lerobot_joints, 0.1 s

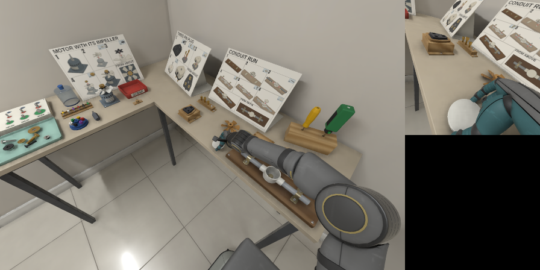R joints -23 45 44 88 -63 21 76, 371 505 12, -22 36 -91, 86 52 0, 37, tips 13 5 105, 13 71 105, 5 37 57. Torso joints 463. Base. Head 47 48. Camera -6 217 584, 46 49 -74, 73 -69 0
{"j1.pos": -22.8, "j2.pos": 45.0, "j3.pos": 44.0, "j4.pos": 87.7, "j5.pos": -62.8, "j6.pos": 21.2, "j7.pos": 75.6, "grip.pos": 45, "thumb_x.pos": 13.3, "thumb_y.pos": 4.5, "thumb_z.pos": 104.5, "index_x.pos": 13.1, "index_y.pos": 70.7, "index_z.pos": 105.4, "middle_x.pos": 5.3, "middle_y.pos": 36.6, "middle_z.pos": 56.7, "t1.pos": 463.0, "forward.pos": 0.0, "left.pos": 0.0, "turn_left.pos": 0.0, "pan.pos": 46.8, "tilt.pos": 47.6}

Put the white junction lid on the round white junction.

{"j1.pos": -22.8, "j2.pos": 45.0, "j3.pos": 44.0, "j4.pos": 87.7, "j5.pos": -62.8, "j6.pos": 21.2, "j7.pos": 75.6, "grip.pos": 27, "thumb_x.pos": 13.3, "thumb_y.pos": 13.8, "thumb_z.pos": 104.6, "index_x.pos": 13.9, "index_y.pos": 61.4, "index_z.pos": 105.1, "middle_x.pos": 5.3, "middle_y.pos": 36.6, "middle_z.pos": 55.2, "t1.pos": 462.9, "forward.pos": 0.2, "left.pos": 0.0, "turn_left.pos": 0.0, "pan.pos": 46.6, "tilt.pos": 47.6}
